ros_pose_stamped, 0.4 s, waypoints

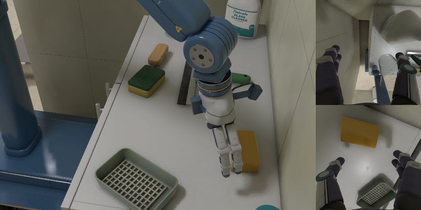R 672 -435 68, 18 1 -98, 35 -93 5, 115, tips 0 -67 146, 12 65 147, -12 65 147. L 659 225 180, 0 0 -100, 0 -100 0, 126, tips 0 75 145, 12 -74 147, -12 -74 147. Camera 637 -953 615, -13 74 -66, 98 18 0
right_pose: {position: {x: 0.6723, y: -0.4353, z: 0.0681}, orientation: {x: 0.980, y: 0.180, z: 0.088, w: 0.010}}
right_gripper: {position: 0.1147}
right_thumb: {thumb_x: 0.0000, thumb_y: -0.0666, thumb_z: 0.1455}
right_index: {index_x: 0.0115, index_y: 0.0652, index_z: 0.1466}
right_middle: {middle_x: -0.0115, middle_y: 0.0652, middle_z: 0.1468}
left_pose: {position: {x: 0.6587, y: 0.2248, z: 0.1798}, orientation: {x: 1.000, y: 0.000, z: -0.002, w: 0.000}}
left_gripper: {position: 0.1261}
left_thumb: {thumb_x: 0.0000, thumb_y: 0.0752, thumb_z: 0.1454}
left_index: {index_x: 0.0115, index_y: -0.0741, index_z: 0.1465}
left_middle: {middle_x: -0.0115, middle_y: -0.0741, middle_z: 0.1465}

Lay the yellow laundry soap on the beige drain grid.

right_pose: {position: {x: 0.7209, y: -0.3980, z: 0.0622}, orientation: {x: 0.992, y: 0.051, z: 0.115, w: -0.007}}
right_gripper: {position: 0.1149}
right_thumb: {thumb_x: 0.0000, thumb_y: -0.0664, thumb_z: 0.1456}
right_index: {index_x: 0.0115, index_y: 0.0656, index_z: 0.1465}
right_middle: {middle_x: -0.0115, middle_y: 0.0656, middle_z: 0.1467}
left_pose: {position: {x: 0.6589, y: 0.2248, z: 0.1798}, orientation: {x: 1.000, y: 0.000, z: -0.001, w: 0.000}}
